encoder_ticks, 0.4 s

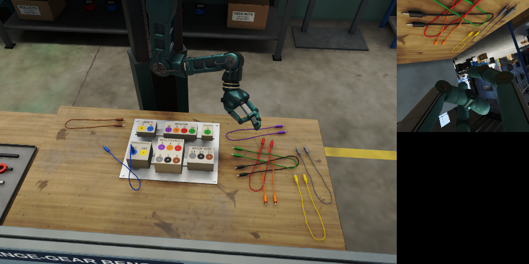R joints -50 -13 121 -36 -99 -4, 395 173 1011, 81 25 -53, 18 75 63, 30, tips 0 29 106, 17 10 152, -17 10 152. Torso joints 833. Base. Camera 969 -312 1866, -58 27 -77, 42 91 0
1477,1905,3427,1640,917,1997,30,0,29,106,17,10,152,-17,10,152,833,0,0,2048

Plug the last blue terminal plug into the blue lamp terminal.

1643,1909,3408,1502,904,1804,29,0,29,106,18,10,152,-17,10,152,833,0,0,2048
